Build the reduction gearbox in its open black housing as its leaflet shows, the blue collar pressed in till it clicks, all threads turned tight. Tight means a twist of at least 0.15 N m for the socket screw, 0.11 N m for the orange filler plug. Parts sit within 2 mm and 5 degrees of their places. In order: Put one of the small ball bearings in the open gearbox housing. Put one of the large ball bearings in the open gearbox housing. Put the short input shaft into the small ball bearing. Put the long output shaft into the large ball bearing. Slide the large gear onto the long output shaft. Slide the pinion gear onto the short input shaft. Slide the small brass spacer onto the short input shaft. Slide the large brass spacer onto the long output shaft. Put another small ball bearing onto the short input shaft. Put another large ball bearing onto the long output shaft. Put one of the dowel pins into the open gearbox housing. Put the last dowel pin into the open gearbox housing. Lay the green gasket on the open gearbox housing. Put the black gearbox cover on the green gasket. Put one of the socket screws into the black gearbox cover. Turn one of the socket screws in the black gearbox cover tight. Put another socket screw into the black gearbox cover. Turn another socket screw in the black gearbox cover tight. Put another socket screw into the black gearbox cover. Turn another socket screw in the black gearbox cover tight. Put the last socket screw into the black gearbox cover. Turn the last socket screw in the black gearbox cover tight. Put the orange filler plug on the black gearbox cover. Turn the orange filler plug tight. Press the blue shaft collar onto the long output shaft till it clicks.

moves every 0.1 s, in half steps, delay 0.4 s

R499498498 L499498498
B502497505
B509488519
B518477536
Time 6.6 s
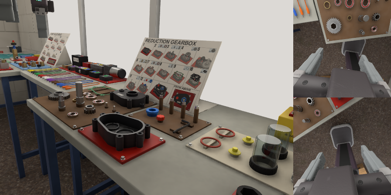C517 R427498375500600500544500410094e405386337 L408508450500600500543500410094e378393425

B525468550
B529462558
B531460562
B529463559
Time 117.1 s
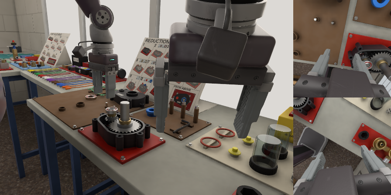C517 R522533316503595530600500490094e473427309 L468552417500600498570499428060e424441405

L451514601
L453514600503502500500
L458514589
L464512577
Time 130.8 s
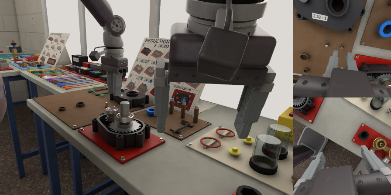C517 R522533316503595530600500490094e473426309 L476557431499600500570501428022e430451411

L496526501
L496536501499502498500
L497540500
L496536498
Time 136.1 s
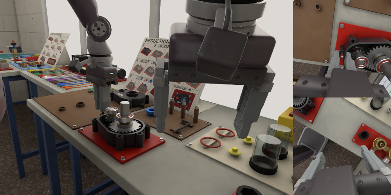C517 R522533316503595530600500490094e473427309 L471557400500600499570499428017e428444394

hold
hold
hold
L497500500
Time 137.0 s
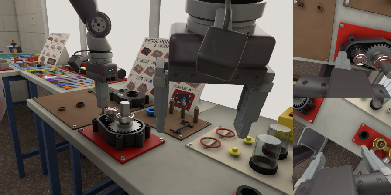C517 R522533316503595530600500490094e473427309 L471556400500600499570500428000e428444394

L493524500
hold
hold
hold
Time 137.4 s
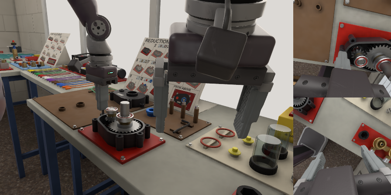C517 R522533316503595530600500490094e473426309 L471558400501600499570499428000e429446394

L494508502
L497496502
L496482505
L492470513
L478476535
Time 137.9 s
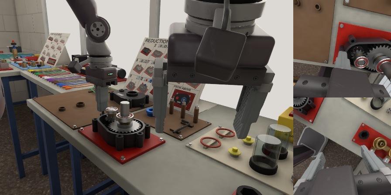C517 R522533316503595530600500490094e473427309 L471559399501600499570499428000e429446394

L467490558500500500522
L465504569
L467514568
L472514554
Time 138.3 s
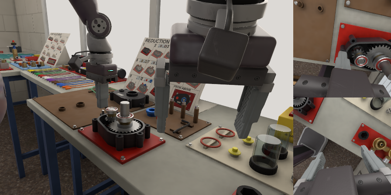C517 R522533316503595530600500490094e473427309 L470555402500600499570499428000e426443396

L479510537503500500500
L487504516
L493500505
hold
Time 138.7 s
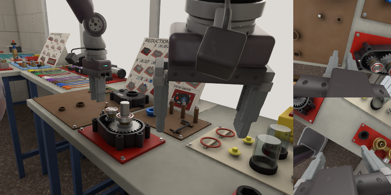C517 R522533316503595530600500490094e473427309 L463556416500600499570499428022e424443404

hold
B501501500
B508505500
B520513500
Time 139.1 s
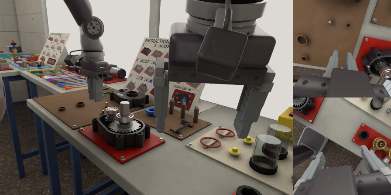C517 R522533316503595530600500490094e473427309 L462557419500600500570500428022e424443406

B532521499
B536524499
B533521499
B522514500
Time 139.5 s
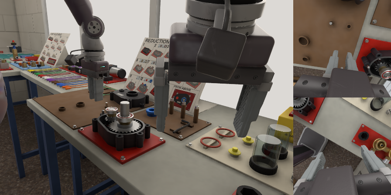C517 R523532319503595530600500490094e474426314 L462557423500600501570500428022e425443410

hold
hold
hold
hold
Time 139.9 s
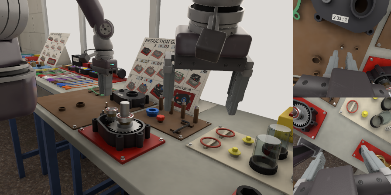C517 R527533339503596529600500490094e478427329 L467558442500600499570499428022e429443426

hold
hold
hold
hold
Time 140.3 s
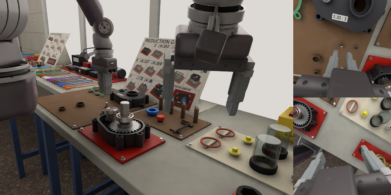C517 R526533335503595530599500490094e478427329 L466557438500600500569500428022e429443426

L495510496
L496524498
R498498504 L498536501
L498540501
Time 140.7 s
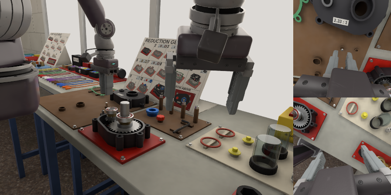C517 R527533336503595530600500490094e478427329 L467558440500600500570500428022e429443426

L496534501
L496524498
L496512498
hold
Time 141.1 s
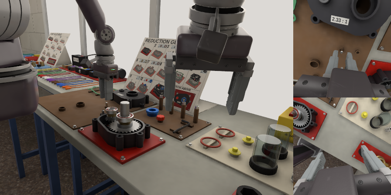C517 R527533337503595530600500490094e478427329 L467565440500600500570500428022e432448427

hold
L498500501500500500478
hold
L497498500
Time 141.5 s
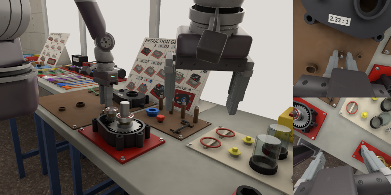C517 R527533336503595530599500490094e478426329 L466568439500600500570500428022e433451427

hold
hold
hold
R497498500 L497488500
L497476500
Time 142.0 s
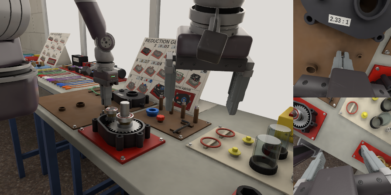C517 R527533336503595530600500490094e478427329 L466569439500600500570500428006e433451427

L497462500
L498448501
L497432500
L496420498
L501408494
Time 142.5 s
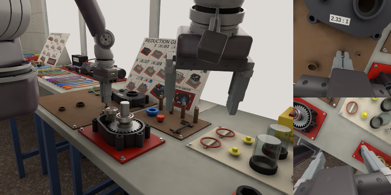C517 R527533336503595530599500490094e478427329 L466564439500600500570500428006e431447427

L504406482
L521432451
L535464418
L544486403
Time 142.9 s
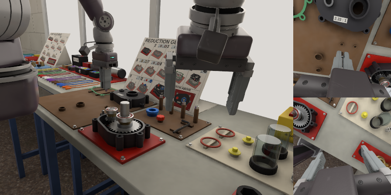C517 R527533336503595530600500490094e478427329 L467547439500600500570500428006e423437423

L545496402
L545498402
L543500401
L543500401
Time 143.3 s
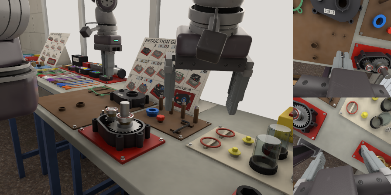C517 R527533336503595530599500490094e478427329 L474537424500600501570501428006e423433414

L544500400
L546500399
L544500400
L540502411
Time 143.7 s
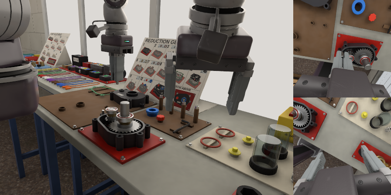C517 R527533336503595530599500490094e478426329 L484537402499600501570501428006e429437404

L533504422
Re502502499 L531516429e531534461
L524542441
L517564458
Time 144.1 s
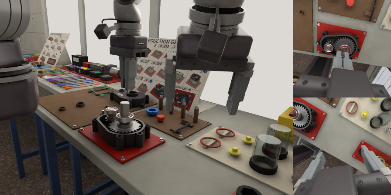C517 R527533336503595530599500490094e478426329 L494537382499600501570501428006e436444394

L509570479
L501562494
L497546500
L496528501
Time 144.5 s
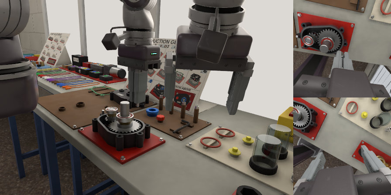C517 R527533336503595530599500490094e478427329 L500545369499600501570501428006e442453386

L496514501
hold
hold
L498498501
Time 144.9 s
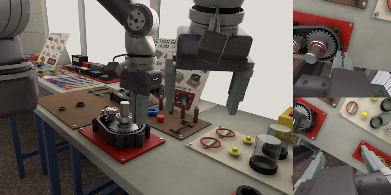C517 R527533336503595530599500490094e478426329 L500556368500600500569500428006e445460385

L500500503
L500504503
L500506503
L498508504
L497508502
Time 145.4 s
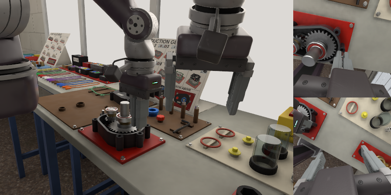C517 R527533336503595530599500490094e478427329 L500557368500600500569500428006e445460385

L497508500
hold
hold
L497500500500500500510
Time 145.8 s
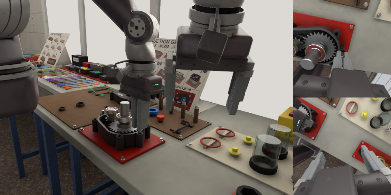C517 R527533336503595530599500490094e478427329 L500558369500600500570500428006e446461385

hold
hold
hold
hold
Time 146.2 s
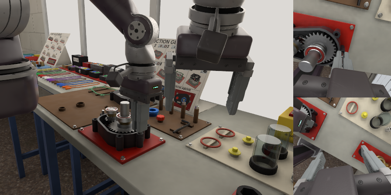C517 R527533336503595530599500490094e478427329 L500559369500600500570500428006e446462385

L498488501
L500478503
L500480503
hold
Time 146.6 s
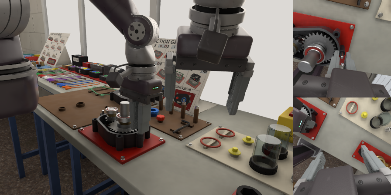C517 R527533336503595530599500490094e478427329 L500559369500600500570500428016e446462385

hold
L496498501500500500484
hold
hold
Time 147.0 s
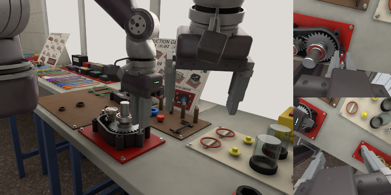C517 R527533336503595530599500490094e478427329 L501556369500600500570500428016e445460386

hold
hold
L497504500
L497510500
